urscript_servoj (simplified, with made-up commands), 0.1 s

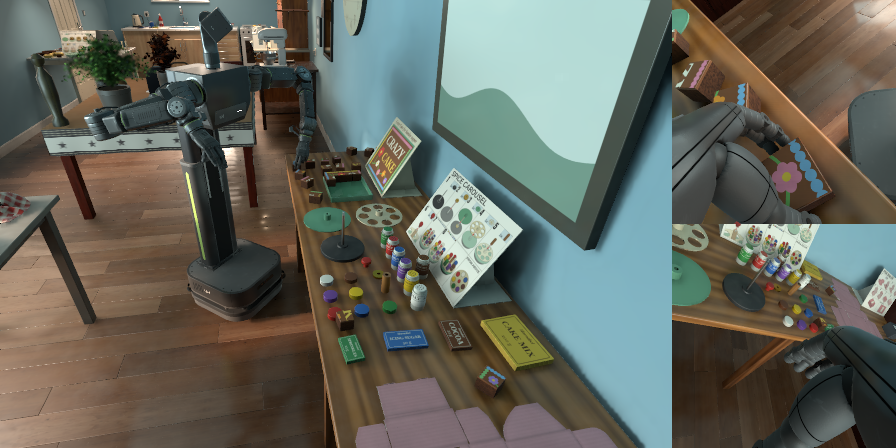R joints 125 104 -114 134 -108 71 -148, 393 -378 288, 0 0 -100, 100 0 0, 81, tips 13 -10 103, 18 89 104, 3 90 105, -11 90 102, -24 88 86. L joints 75 79 -120 123 85 -36 -17, 284 260 39, -34 7 -94, -49 84 24, 61, tips 12 -2 104, 20 -76 105, 5 -76 105, -9 -34 55, -18 -33 50. Torso joints 776. Base. Camera 1364 -1234 806, -42 74 -53, 87 50 2
right: servoj([2.1876, 1.8165, -1.9896, 2.3324, -1.8859, 1.2443, -2.5772])
right: rq_move(0)
right: set_thumb([0.013, -0.010, 0.103])
right: set_index([0.018, 0.089, 0.104])
right: set_middle([0.003, 0.090, 0.105])
right: set_ring([-0.011, 0.090, 0.102])
right: set_little([-0.024, 0.088, 0.086])
left: servoj([1.3135, 1.3862, -2.0902, 2.1401, 1.4770, -0.6213, -0.3039])
left: rq_move(61)
left: set_thumb([0.012, -0.002, 0.104])
left: set_index([0.020, -0.076, 0.105])
left: set_middle([0.005, -0.076, 0.105])
left: set_ring([-0.009, -0.034, 0.055])
left: set_little([-0.018, -0.033, 0.050])
set_torso([0.776])
set_base([0.000, 0.000, 0.0000])

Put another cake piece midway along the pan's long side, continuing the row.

right: servoj([2.1885, 1.8179, -1.9878, 2.3336, -1.8843, 1.2464, -2.5779])
left: servoj([1.3049, 1.3817, -2.0902, 2.1374, 1.4658, -0.6141, -0.2991])
left: set_thumb([0.013, -0.002, 0.104])
left: set_middle([0.006, -0.076, 0.105])
left: set_little([-0.018, -0.033, 0.049])
set_base([0.000, 0.000, -0.0003])
